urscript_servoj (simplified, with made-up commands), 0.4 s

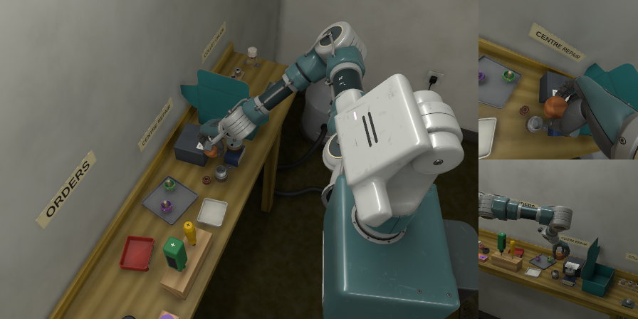R joints 51 89 -92 108 23 -45 97, 407 -478 151, 1 -1 -100, 80 -61 1, 48, tips 15 16 124, 21 79 126, 4 80 126, -13 72 121, -28 74 109. Torso joints 915. Base. Camera 221 311 1185, 8 -59 -81, -99 -12 0
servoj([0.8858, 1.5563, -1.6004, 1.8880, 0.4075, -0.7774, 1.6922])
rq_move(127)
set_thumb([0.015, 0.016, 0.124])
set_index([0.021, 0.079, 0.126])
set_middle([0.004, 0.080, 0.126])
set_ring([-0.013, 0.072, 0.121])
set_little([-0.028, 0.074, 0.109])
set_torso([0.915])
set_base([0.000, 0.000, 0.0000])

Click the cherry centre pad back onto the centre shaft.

servoj([0.8324, 1.6816, -1.6292, 1.8266, 0.4076, -0.6586, 1.7774])
rq_move(167)
set_thumb([0.016, 0.038, 0.120])
set_index([0.020, 0.066, 0.124])
set_middle([0.004, 0.071, 0.124])
set_ring([-0.013, 0.070, 0.121])
set_base([0.000, 0.000, -0.0002])
